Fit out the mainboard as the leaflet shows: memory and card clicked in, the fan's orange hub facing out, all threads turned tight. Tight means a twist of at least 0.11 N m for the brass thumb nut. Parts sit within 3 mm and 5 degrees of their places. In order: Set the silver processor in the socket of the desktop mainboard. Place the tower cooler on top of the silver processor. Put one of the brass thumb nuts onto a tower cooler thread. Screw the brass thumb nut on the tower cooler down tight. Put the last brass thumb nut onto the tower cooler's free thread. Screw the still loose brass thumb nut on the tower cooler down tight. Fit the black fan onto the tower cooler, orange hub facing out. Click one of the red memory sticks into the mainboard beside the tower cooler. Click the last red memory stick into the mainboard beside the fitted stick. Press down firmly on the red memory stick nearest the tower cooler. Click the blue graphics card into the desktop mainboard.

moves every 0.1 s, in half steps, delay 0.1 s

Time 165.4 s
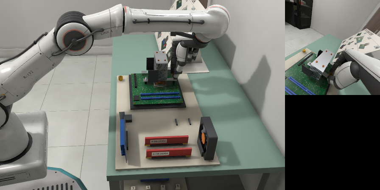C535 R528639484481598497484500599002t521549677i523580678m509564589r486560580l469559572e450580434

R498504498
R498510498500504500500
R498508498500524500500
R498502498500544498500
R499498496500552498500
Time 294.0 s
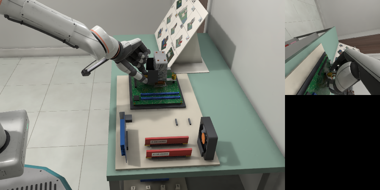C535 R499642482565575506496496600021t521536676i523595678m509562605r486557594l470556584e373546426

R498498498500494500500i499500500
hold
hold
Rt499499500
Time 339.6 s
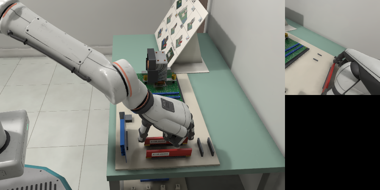C535 R516644403499598521600499507087t521493677i521638678m509564589r486559580l469559572e390551413

R495476586494500499500r500502499
R495484607492500499500
R496484615492500499500
R496484611494500501500
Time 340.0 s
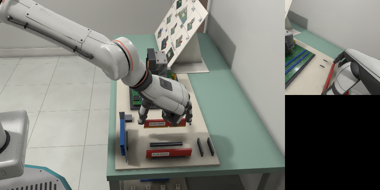C535 R515639422500599517600499507087t521493677i520638678m509564589r486561580l469560572e385548420

R494484611494500501500
R496484613494500499500
R494484611496500499500
R495486605496498499500
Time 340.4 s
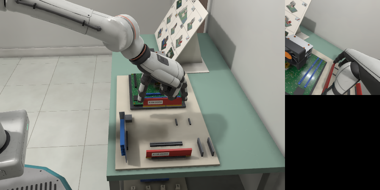C535 R514636446499599512600500506087t521493677i520638678m509564589r486561579l469560572e382548425

R496490591496498499500
R498500559
R497508526
R499510506
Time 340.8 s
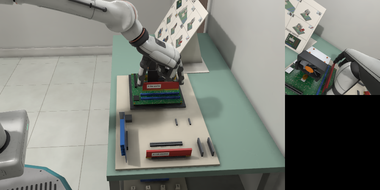C535 R514635462500600509600500507087t521493677i520638678m509564589r486561579l469560572e384548428

R498506502
R498502502
R498502500
hold
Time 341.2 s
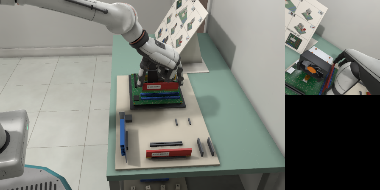C535 R514637463500600510600500507087t521493677i520638678m509564589r486561579l469560572e384548428

R498502500
hold
R498500500498500500500
hold
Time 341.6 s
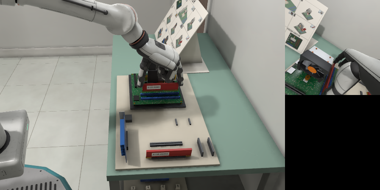C535 R514638463500600510600500507087t521493677i520638678m509564589r486561579l469560572e384548428

hold
hold
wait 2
R498502500498500500500
R500504502t500548501i504452500
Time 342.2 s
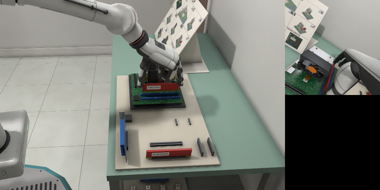C535 R514638463500600508600500507087t521493677i520638678m509564589r486561579l469560572e384548429

R500504502498500500500
R498500500
R498500498
R498502498
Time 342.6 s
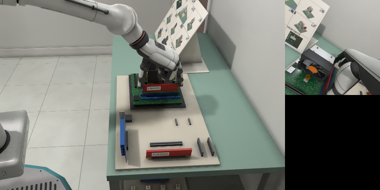C535 R514639463500600507600500507087t519493677i523638678m509564589r486561579l469560572e385548429

R498504500
R498504500t503547501i501452500
hold
R498504498
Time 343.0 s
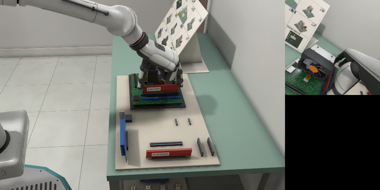C535 R514640463500600507600500507087t520493677i522638678m509564589r486561579l469560572e385548429

hold
hold
R498510498
R498516498
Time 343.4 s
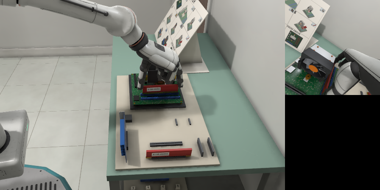C535 R514640463500600508600499507088t520491677i522637678m509564589r486561579l469560572e385548429

R498522498t504549502i502454500
R498528500
R498534498t502549502
R498538498
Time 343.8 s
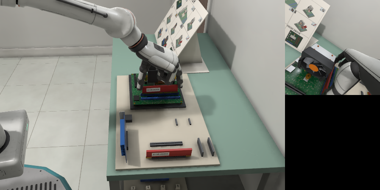C535 R514641463501600508600499507088t522491677i521637678m509564589r486561579l469560572e385548429

hold
hold
R498512500
hold
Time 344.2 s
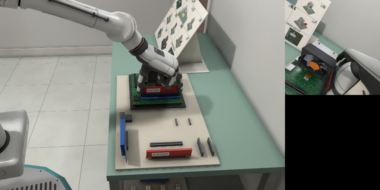C535 R514644463500600508600499507088t521491677i521638678m509564589r486561579l469560572e386549429

R498508500
R498498500
R500486500500500502500
R500486500
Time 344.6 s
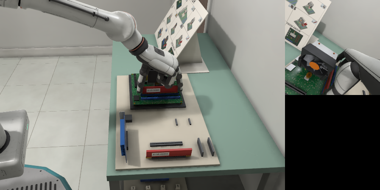C535 R514644463500600507600500507088t521491677i521638678m509564589r486561579l469560572e386549429

hold
hold
R498496500
R498502500t501537503i501464502
R498502500t500512502i500488502
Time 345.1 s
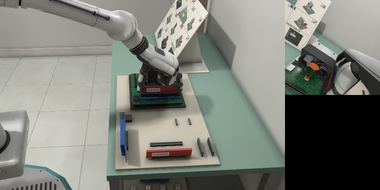C535 R514644463499600507600500507089t521491676i521639678m509564589r486561579l469560572e386549429

Rt500499500i500501500
Rt500499500i500501500
Rt500499500i500501500
Ri500501501
Rt501497499i501505499m500499503r500499502l500499502
Rt501496499i501507498m500499508r500500505l500500504
Ri501507498m500497510r500499506l500499505
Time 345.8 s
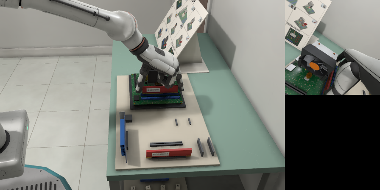C535 R514644463499600507600500507097t521486675i521645677m509563591r486561581l469559574e386549429

Rt500499500i500503499m500499510r500499504l501497508
Ri500499500m500500508r500496506
Rr500497505l501499503
Rm500501503r500498505l501500502
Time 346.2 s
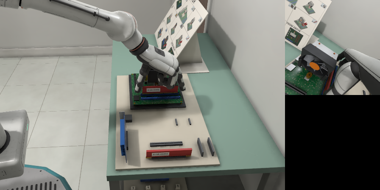C535 R514644463499600507600500507100t522484675i522649676m509561603r486558589l469556582e386549429

Rl501500502
Rr500500503
Rl500499501
hold
hold
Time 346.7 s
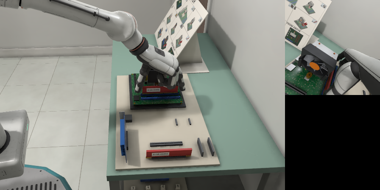C535 R514644463499600507600500507100t522484675i522648676m509562605r486557594l469555584e386549429

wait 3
R498496498
R498490498
R499472494
R499458482
R500468443502500500500
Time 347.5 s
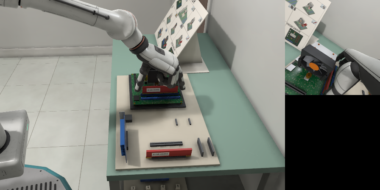C535 R514640462500600507600500507100t522484675i522648676m509562605r486557594l470555584e384548428

R500490407506500501500
R503502383508502501500
R503500381506502499500
R501500378504500499500
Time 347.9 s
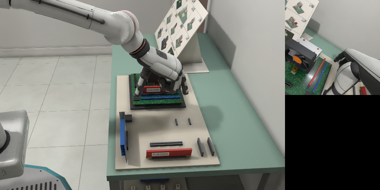C535 R515638443499599511600500506100t522484675i522648676m509562605r486557594l470555584e383548423

R501502380504500501500
R501504380504500501500
R501504380506500501500
R501502380506502501500
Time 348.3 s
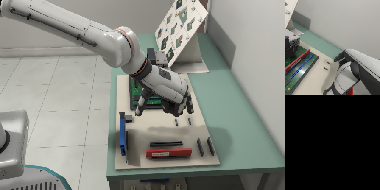C535 R515639417499599516600500507100t522484675i522648676m509562605r486557594l470555584e386549417

R502502385504502501500
R501502403502500500500
R501502429502500500500
R499500461
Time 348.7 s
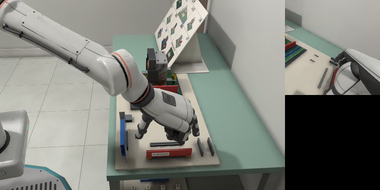C535 R516639395499598519600500507100t522484675i522648676m509562605r486557594l470555584e392552410

R499498486
R499498496
hold
R498498498
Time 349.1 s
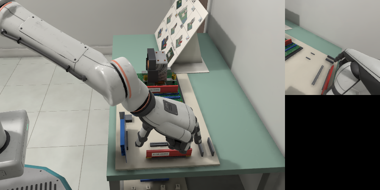C535 R516639391499598520600500506100t522484675i522648676m509562605r486557594l470555584e392552409

R498498498
hold
hold
hold
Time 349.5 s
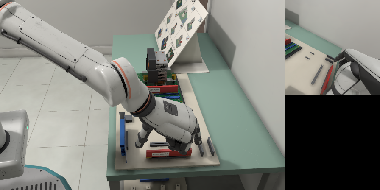C535 R516639390499598519600500506100t522484675i522648676m509562605r486557594l470555584e392552409

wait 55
R501514496506500499500
R501528492508500499500
R499534494506500499500
R498526502
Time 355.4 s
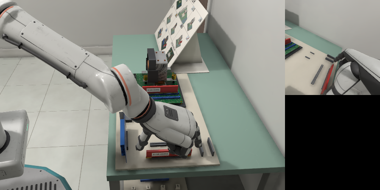C535 R517643389499597523600500506100t522484675i522649676m509562605r486557594l470555584e395553407

R497516504
R500504502500500500500
hold
Rt500508501i500489502
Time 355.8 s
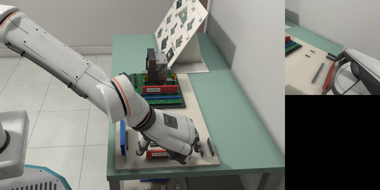C535 R517647390499597524600499506100t522484675i522649676m509562605r486557594l470555584e395554407

Rt500510501i500487502
Rt499509501i499489502
Rt500509502i500491502
Rt501527504i501474503m500500496r500501497l501501497
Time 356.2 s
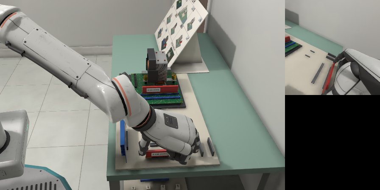C535 R517647390499597524600499506089t521491676i521639677m509562605r486557594l470555584e395554407

Rt501544503i502457501r500500496l501501496
Rt501550501i502451499m500500495r500500496
Rm500500495r500500496l501501496
Rr499500496
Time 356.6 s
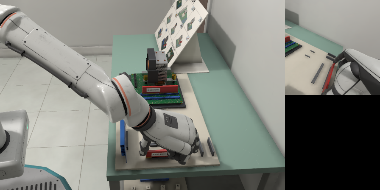C535 R517646390499597524600499506086t521493677i521638678m509562600r486557589l470556580e395554407

Rt502549501m500500496r499500496l501501497
Rm500500496r500501496l500501497
hold
Rm500500496r500501496l500501497
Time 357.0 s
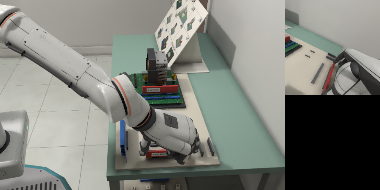C535 R517646390499597524600499506086t521492677i521638678m509562594r486557584l470558576e395554407

hold
Rm500501496r499501497l500501498
R498494502
R497478508m500501498r499502499l500501499
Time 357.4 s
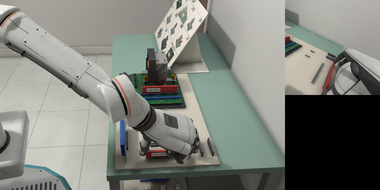C535 R517646390499597524600499506087t521492677i521638678m509563590r486558581l469559573e395554407

R496460520498500500500
R498462559496500499500
R495478597494500501500r500502499
R495486619492500501500
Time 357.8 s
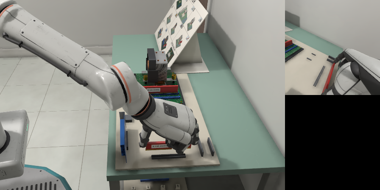C535 R517640398499597522600499506087t521492677i521638678m509564589r485560580l469560573e391551413

R495484621492500499500
R495484621492500499500
R495484619494500499500
R495484621494498499500
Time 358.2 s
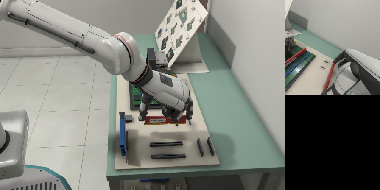C535 R516638424500599516600499506087t521492677i521638678m509564589r486561579l469560572e384548421

R493486617494498499500
R494486613494500499500
R496488603496500499500
R498498569
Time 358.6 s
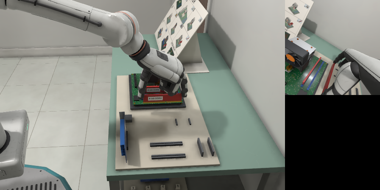C535 R515635449500599511600499506087t521492677i521638678m509564589r486561579l469560572e382548426

R497510530500500500500
R499512508
R498506502
R498502500
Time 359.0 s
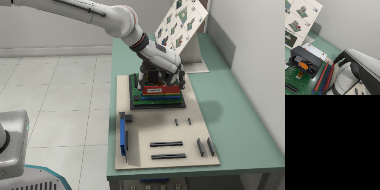C535 R515637456500600510600499506087t521492677i521638678m509564589r486561579l469560572e383548427

R498500500t500549501
R498500502
R498500502
R500500500
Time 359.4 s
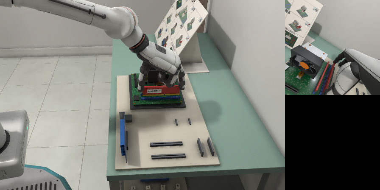C535 R514637456500599510600499506087t520492677i521638678m509564589r486561579l469560572e383548427

hold
hold
hold
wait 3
R498502502498500500500
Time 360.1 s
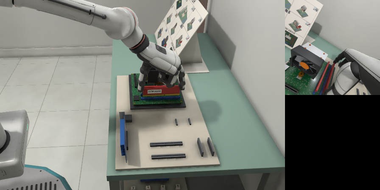C535 R515638456500599510600499506087t520492677i521638678m509564589r486561579l469560572e383548427

R498504502498500498500
hold
R496500499t502549501
R498502500
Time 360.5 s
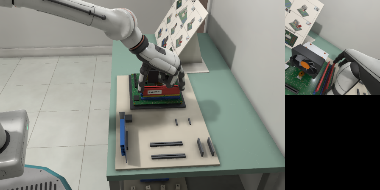C535 R514639457501600509600498506087t520492677i521638678m509564589r486561579l469560572e383548427

R498504500
R498504500
R498504500
hold
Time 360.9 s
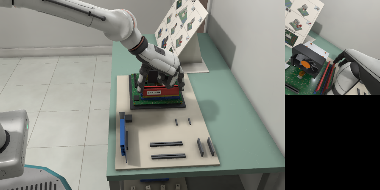C535 R514639457501600509600498506087t520492676i521637678m509564589r486561579l469560572e383548427

R500506498
hold
hold
hold
R500510500
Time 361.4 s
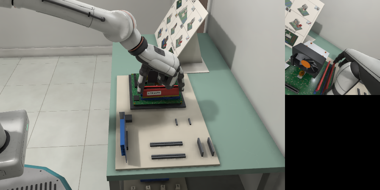C535 R514640457502600509600498506087t520492676i521637678m509564589r486561579l469560572e383548427

R500516498
R500520498
R500526498
R500530500
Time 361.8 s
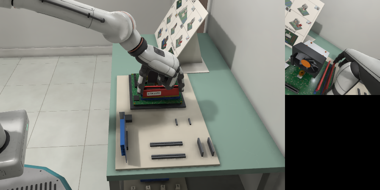C535 R514640457502600510600497506088t520491676i521636678m509564589r486561579l469560572e383548427

R500532500
R500532500
hold
R498510498
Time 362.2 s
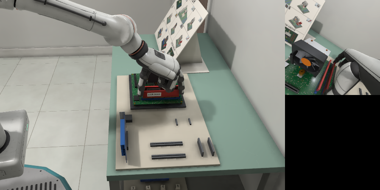C535 R515644457502600509600498506088t520492676i521637678m509564589r486561579l469560572e385548427

R498508498
R498506500
R498496500
R500486500
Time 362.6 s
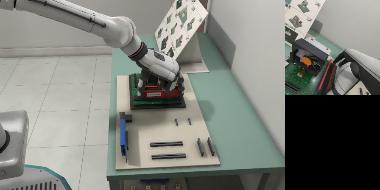C535 R514644457502600509600497506088t520492676i521638677m509564589r486561579l469560572e384548427

R500486500
hold
hold
hold
